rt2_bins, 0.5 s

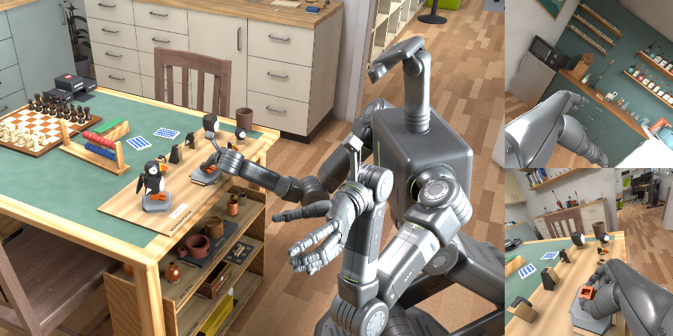R 598 -381 364, 63 -45 -63, -57 -82 2, 12, tips 15 29 124, 15 66 125, 6 45 63, -10 43 56, -22 42 51. L 482 457 728, 97 10 -22, 8 -99 -13, 96, tips 15 12 123, 21 -106 124, 4 -106 125, -13 -107 122, -28 -104 102. Base. Camera 627 1133 1295, -11 -84 -53, -99 12 1

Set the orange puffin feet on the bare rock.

0 128 128 121 128 128 128 255 128 128 129 128 128 128 128 128 128 128 128 128 128 128 128 128 128 128 128 128 128 0 128 128 128 128 128 128 128 128 128 128 128 128 128 128 128 128 128 128
